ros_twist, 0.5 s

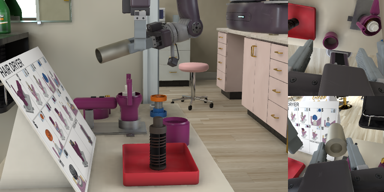R 463 -5 255, 88 41 -23, 43 -90 5, 44. L 437 121 273, 1 0 -100, -4 -100 0, 94. Base. Camera 499 1253 361, -6 -98 -20, -100 7 0

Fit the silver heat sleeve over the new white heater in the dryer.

right_twist: {linear: {x: 0.004, y: -0.004, z: 0.009}, angular: {x: -0.41, y: 0.53, z: 0.06}}
right_gripper: {position: 0.036}
left_twist: {linear: {x: -0.127, y: 0.040, z: -0.185}, angular: {x: -0.01, y: -0.01, z: -0.65}}
left_gripper: {position: 0.094}
cmd_vel: {linear: {x: 0.000, y: 0.000}, angular: {z: 0.000}}
